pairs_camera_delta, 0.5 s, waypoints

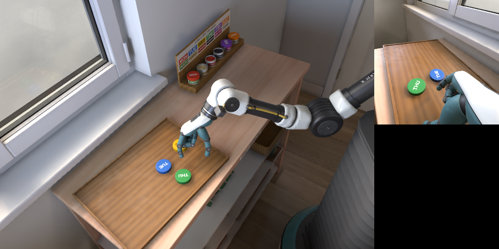R 23 95 1001, 7 93 35, -100 6 6, 46, tips 15 5 124, 15 89 125, 6 44 74, -10 40 66, -21 39 60. Base. Camera 848, -8 -67 -74

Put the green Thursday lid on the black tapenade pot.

position x=+2 y=-1 z=+0 rotation rx=-0.1 ry=+0.0 rz=+0.1 thumb thumb_x=+0 thumb_y=+0 thumb_z=+0 index index_x=+0 index_y=+0 index_z=+0 middle middle_x=+0 middle_y=+0 middle_z=+0 ring ring_x=+0 ring_y=+0 ring_z=+0 little little_x=+0 little_y=+0 little_z=+0 | base forward=+20 left=+29 turn_left=-0.1
